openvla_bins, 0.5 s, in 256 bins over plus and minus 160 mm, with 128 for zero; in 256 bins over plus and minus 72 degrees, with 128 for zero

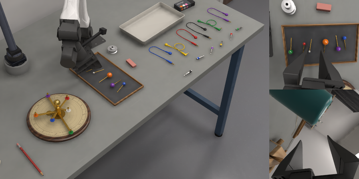R -546 109 1517, 71 62 -33, 60 -78 -17, 75. L -150 -108 1822, 30 52 80, 50 62 -60, 38. Camera 2099, 2 -71 -71

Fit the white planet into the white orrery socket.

128 128 128 128 128 128 255 128 129 135 128 128 128 130
